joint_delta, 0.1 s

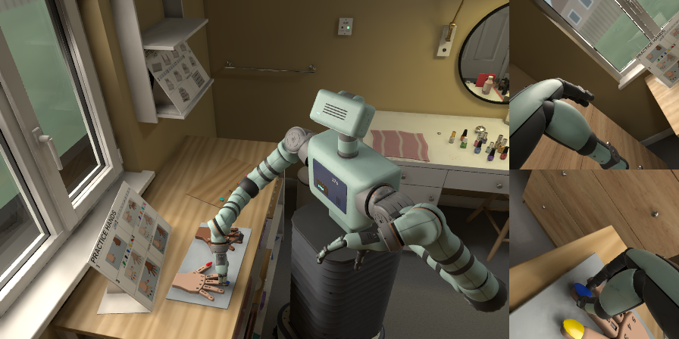R joints 41 26 -36 91 74 -78 3, 497 -49 812, 1 -1 -100, 46 89 0, 4, tips 13 27 104, 13 50 105, 5 37 58. L joints -3 83 62 123 131 -90 37, 355 364 1250, 38 -18 -91, -82 38 -42, 81, tips 13 10 103, 18 -89 104, 3 -90 105. Torso joints 253. Base. Camera 783 802 1930, -37 -73 -58, -88 47 -3

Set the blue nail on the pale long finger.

R500499500499499501500496t500503499i500497499m500500500 Lt500500500i500500500 B500500500
